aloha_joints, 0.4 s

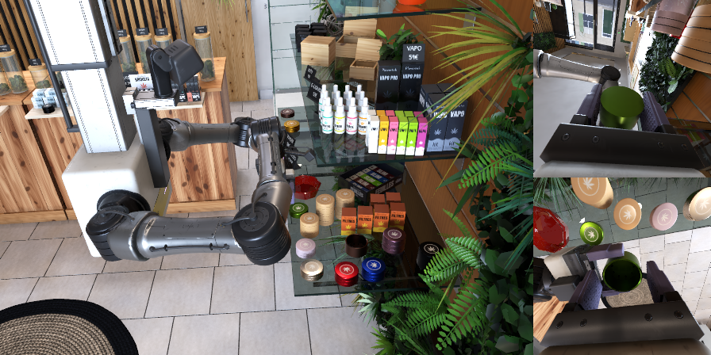R joints 101 23 -80 113 97 -99 91, 431 -28 153, 14 1 -99, 1 -100 -1, 70. L joints 65 41 -73 120 131 -17 124, 430 -23 114, 1 -100 0, 100 1 0, 58. Torso joints 320. Camera 430 -1047 869, -3 83 -56, 100 -1 -6
[1.128, 0.707, -1.276, 2.097, 2.283, -0.294, 2.158, 0.62, 1.764, 0.396, -1.399, 1.971, 1.691, -1.721, 1.581, 0.75, 0.320]

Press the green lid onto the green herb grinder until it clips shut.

[1.003, 0.840, -1.115, 2.126, 2.386, -0.440, 2.056, 0.50, 1.791, 0.398, -1.408, 1.959, 1.715, -1.715, 1.571, 0.74, 0.320]
